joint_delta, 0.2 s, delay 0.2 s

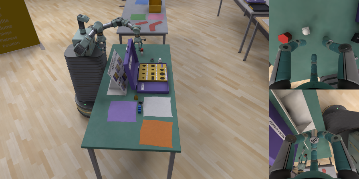R joints 152 59 -104 117 -99 139 58, 300 -300 340, 5 0 -100, -65 76 -3, 20, tips 0 -18 146, 16 9 147, -15 9 146. L joints 104 20 -106 68 -101 95 -56, 616 116 107, 5 -8 -99, 29 -95 10, 52, tips 0 34 146, 29 -17 147, -29 -17 146. Torso joints 253. Base. Camera 764 -2053 1354, -8 75 -66, 100 7 -4

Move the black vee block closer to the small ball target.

R501500500499500501499485t501513494i482487489m514493493 L500523522575476483753501t500500500i500500500m501500500
